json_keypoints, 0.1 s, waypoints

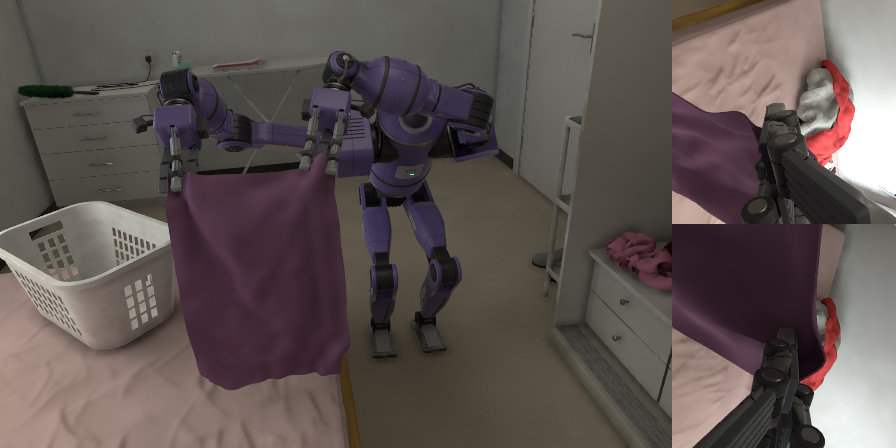R 703 -603 1025, 77 0 -64, 64 0 77, 0. L 700 -317 1035, 73 -29 -61, 64 0 77, 0. Camera 1687 -348 1375, -90 5 -43, 9 99 -7
{"right": {"points": [611.4, -602.5, 1102.1, 696.8, -602.6, 1017.3, 709.7, -602.7, 1032.6]}, "left": {"points": [612.3, -282.4, 1108.6, 706.9, -317.0, 1042.5, 694.0, -316.9, 1027.1]}}

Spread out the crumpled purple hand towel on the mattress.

{"right": {"points": [620.2, -603.6, 1082.6, 708.3, -603.9, 1000.5, 721.0, -603.9, 1016.6]}, "left": {"points": [620.7, -283.3, 1095.0, 717.3, -317.1, 1031.4, 704.9, -317.1, 1015.8]}}
